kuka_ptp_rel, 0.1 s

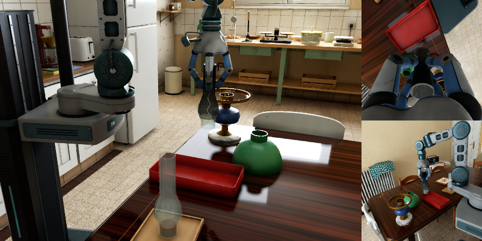R joints 23 -35 -7 116 -1 71 -77, 492 -1 287, 0 0 -100, 0 100 0, 31, tips 0 -24 157, 26 0 157, 0 25 157, -26 0 157. Torso joints 592. Base. Camera 532 -989 526, -12 93 -35, 99 13 0

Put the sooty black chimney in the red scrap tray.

PTP_REL {A1 2.25, A2 0.17, A3 0.39, A4 2.79, A5 0.00, A6 -3.17, A7 -2.41}
GRIP(16.1)
